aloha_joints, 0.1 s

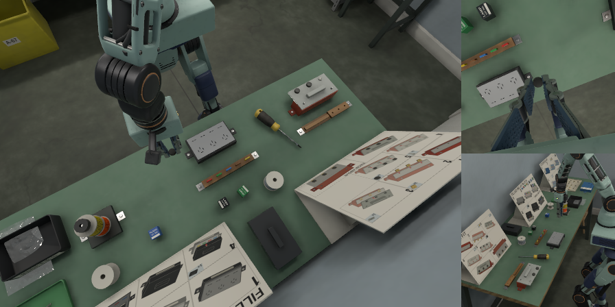R joints -17 31 -45 126 37 36 -45, 388 -140 152, 1 -1 -100, -15 -99 1, 18. Torso joints 372. Base. Camera 631 -132 701, -26 21 -94, 52 85 5
[-0.303, 0.533, -0.784, 2.201, 0.643, 0.636, -0.792, 0.13, 0.372, 0.000, 0.000, 0.000]

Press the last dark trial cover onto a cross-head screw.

[-0.442, 0.527, -0.779, 2.213, 0.644, 0.634, -0.671, 0.06, 0.373, 0.000, 0.000, 0.000]
